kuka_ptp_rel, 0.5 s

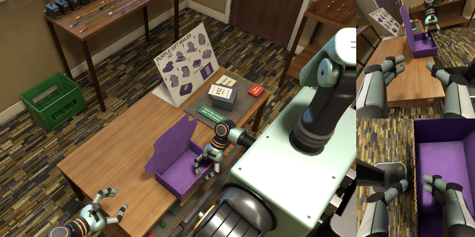R joints -10 0 96 32 -87 -2, 357 -113 877, -1 53 -85, 100 1 0, 30, tips 0 -24 145, 12 23 147, -12 23 146. L joints 9 31 75 97 -92 -20, 467 249 1037, 7 -91 -41, -97 4 -24, 44, tips 0 31 145, 12 -30 147, -12 -30 147. Torso joints 897. Base. Camera 18 430 2010, 43 -48 -77, -74 -67 0

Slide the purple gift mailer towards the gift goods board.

R: GRIP(14.8)
R: SET_thumb({thumb_x 0.0, thumb_y 7.8, thumb_z 0.0})
R: SET_index({index_x 0.0, index_y -9.0, index_z 0.7})
R: SET_middle({middle_x 0.0, middle_y -6.7, middle_z 0.1})
L: GRIP(44.9)
